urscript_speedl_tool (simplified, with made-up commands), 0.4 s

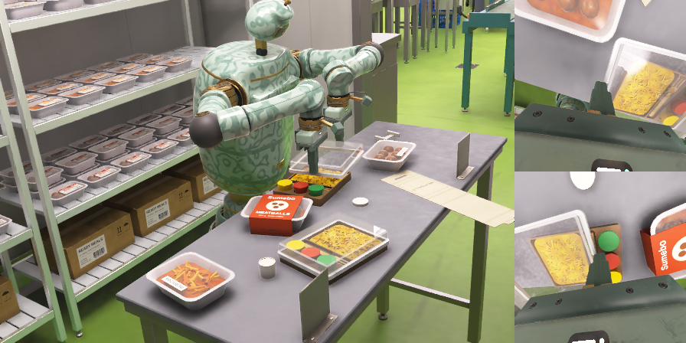R 103 633 1508, 0 100 1, -47 0 -88, 0. L 200 633 1700, 0 100 0, -45 0 -89, 0. Base. Camera 721, -3 38 92, 100 9 0

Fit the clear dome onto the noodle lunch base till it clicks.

right: speedl(in_tool([0.000, 0.000, 0.000, 0.00, 0.00, 0.00]), a=5)
right: rq_move(255)
left: speedl(in_tool([0.000, 0.000, 0.000, 0.00, 0.00, 0.00]), a=5)
left: rq_move(255)
set_base([-0.007, -0.005, -0.028])
